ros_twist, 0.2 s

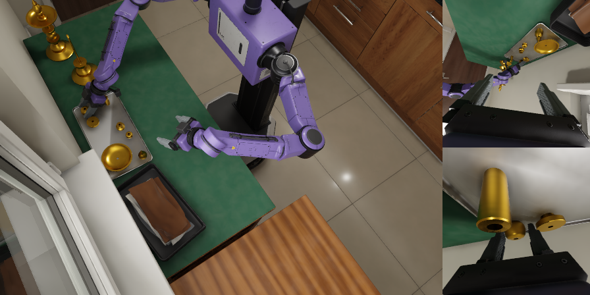R 742 -166 29, 64 -4 -77, 7 100 0, 49. L 534 215 259, 29 -76 -58, 93 36 0, 93. Base. Camera 752 721 1335, -28 -30 -91, -83 56 7

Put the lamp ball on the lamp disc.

right_twist: {linear: {x: -0.001, y: -0.009, z: 0.003}, angular: {x: 0.00, y: 0.00, z: 0.00}}
right_gripper: {position: 0.030}
left_twist: {linear: {x: 0.000, y: 0.000, z: 0.000}, angular: {x: 0.00, y: 0.00, z: 0.00}}
left_gripper: {position: 0.093}
cmd_vel: {linear: {x: 0.000, y: 0.000}, angular: {z: 0.00}}
